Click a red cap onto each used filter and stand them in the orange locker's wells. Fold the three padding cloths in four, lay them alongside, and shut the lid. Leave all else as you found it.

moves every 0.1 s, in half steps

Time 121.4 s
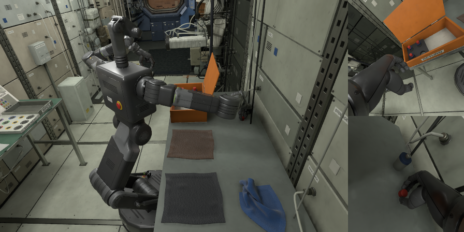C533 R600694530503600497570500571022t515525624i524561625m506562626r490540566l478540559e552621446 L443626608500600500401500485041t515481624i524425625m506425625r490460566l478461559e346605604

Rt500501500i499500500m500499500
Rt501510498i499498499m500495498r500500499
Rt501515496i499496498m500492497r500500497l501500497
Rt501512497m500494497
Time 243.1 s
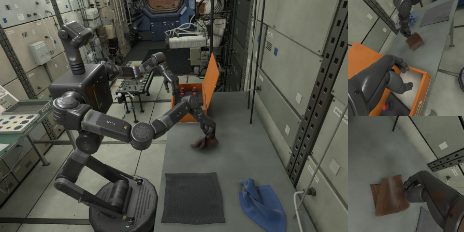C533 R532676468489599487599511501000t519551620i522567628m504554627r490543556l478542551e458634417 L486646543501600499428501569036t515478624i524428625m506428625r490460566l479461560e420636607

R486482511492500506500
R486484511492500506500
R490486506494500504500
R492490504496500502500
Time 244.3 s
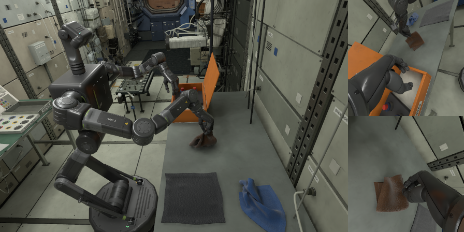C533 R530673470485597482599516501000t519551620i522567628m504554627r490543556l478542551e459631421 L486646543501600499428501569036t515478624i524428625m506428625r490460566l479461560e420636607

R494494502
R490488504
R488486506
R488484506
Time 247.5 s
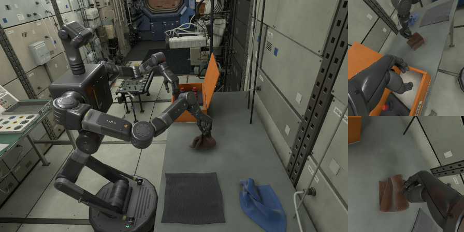C533 R528675472488597480598515514000t520551620i522567628m504554627r490543556l478542551e458634418 L486646543501600499428501569036t515478624i524428625m506428625r490460566l479461560e420636607

R506518490504496498500
R508518490504496498500
R510518488504496498500
R510518488504498496500
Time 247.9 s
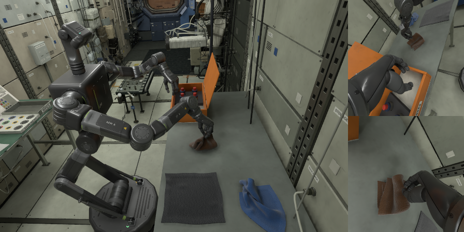C533 R530679470490598482598513517000t520551620i522567628m504554626r490543556l478542551e457635417 L486646543501600499428501569036t515478624i524428625m506428625r490460566l479461560e420636607

R508518488506498496500
R508518490506498496500e497502486
R508518488508496496500
R508516488508498496500
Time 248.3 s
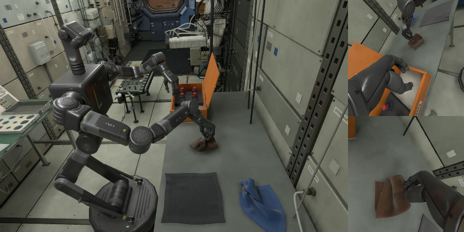C533 R533682468493599486598510520000t520551620i522567628m504554626r490543556l478542551e456637414 L486646543501600499428501569036t515478624i524428625m506428625r490460566l479461560e420636607

R508518488508498496500
R508518490506498496500
R508516490506498496500
R506514490506498496500
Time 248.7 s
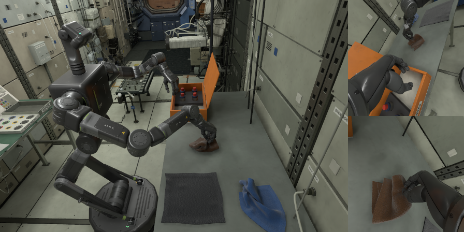C533 R534685467496599491598506521000t520551620i521567628m504553626r490543556l478542551e455639412 L486646543501600499428501569036t515478624i524428625m506428625r490460566l479461560e420636607

R506512490504498498500
R504510494504498498500
hold
hold
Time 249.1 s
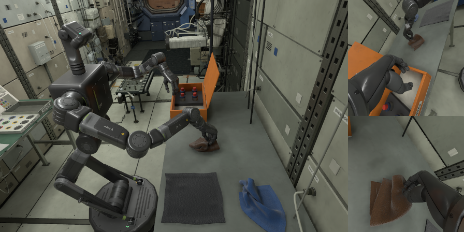C533 R535687466497600493597505522000t520551620i521567628m504553626r490543556l478542551e454640411 L486646543501600499428501569036t515478624i524428625m506428625r490460566l479461560e420636607

hold
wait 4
R502502492504500498500
R506502488508500496500
R509504486512500496500
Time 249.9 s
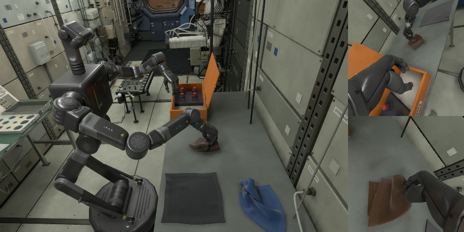C533 R536687465498600496597502522000t520551620i521567628m504553626r490543556l478542551e454640409 L486646543501600499428501569036t515478624i524428625m506428625r490460566l479461560e420636607

R508504488512500496500
R506502490
hold
hold
hold
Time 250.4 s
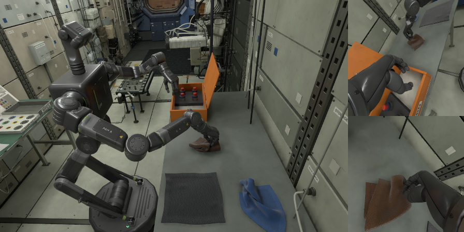C533 R538687464500600500597500522000t520551620i521568628m504553626r490543556l478542551e453641408 L486646543501600499428501569036t515478624i524428625m506428625r490460566l479461560e420636607

hold
Rt494478505i502491497m502508499r500497510l501497508
Rt493469505i503496497m503516498
Rt492459503i503503496m504524497
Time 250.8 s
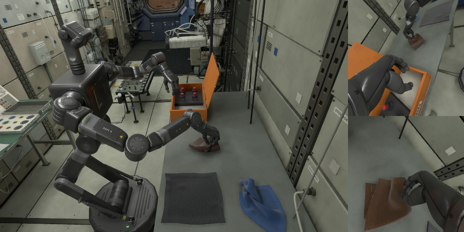C533 R538687464500600500597500522018t515530625i524562625m507564625r490540565l479539558e453641408 L486646543501600499428501569036t515478624i524428625m506428625r490460566l479461560e420636607

Rt496475500i501509499m502517499r500500502
Rt500495500i500508501m499506501r500500501l500500501
Rt502505500i499502501m498502501
Rt503514499i499497500m499497500r500500499l500500499
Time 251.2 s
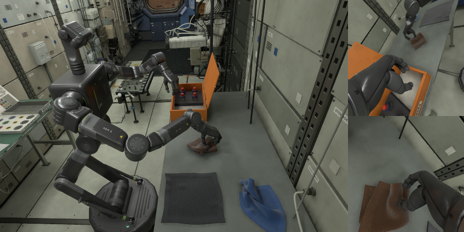C533 R538687464500600500597500522039t514519624i524570625m506575625r490540566l479539560e453641408 L486646543501600499428501569036t515478624i524428625m506428625r490460566l479461560e420636607

Rt503520496i499491498m499492498r500500497l501500497
Rt502520495i499490498m500491498
Rt501512497i499494499r500500497l501501497
Rt500501500m500498500r500500497
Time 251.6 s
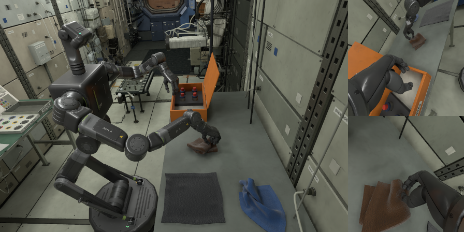C533 R538687464500600500597500522010t516538620i523561623m506567623r490540562l479539556e453641408 L486646543501600499428501569036t515478624i524428625m506428625r490460566l479461560e420636607

Rt499495502i500500501m500500501l500500498
Rt499494503i501501501m500501502r500500497l500500498
Rt499495502l500500498
Rr500501499l500501499
Rt500498501i500500501l500501500
